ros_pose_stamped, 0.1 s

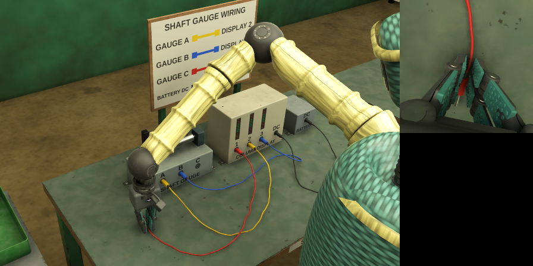R 673 70 878, 3 -1 -100, 43 90 0, 12. Base. Camera -47 740 1869, 51 -65 -56, -78 -63 2
pose: {position: {x: 0.6727, y: 0.0700, z: 0.8784}, orientation: {x: 0.219, y: 0.976, z: -0.004, w: 0.014}}
gripper: {position: 0.0124}
base: {forward: 0.0000, left: 0.0000, turn_left: 0.000}

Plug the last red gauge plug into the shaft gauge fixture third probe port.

pose: {position: {x: 0.6720, y: 0.0693, z: 0.8822}, orientation: {x: 0.219, y: 0.976, z: -0.004, w: 0.013}}
gripper: {position: 0.0063}
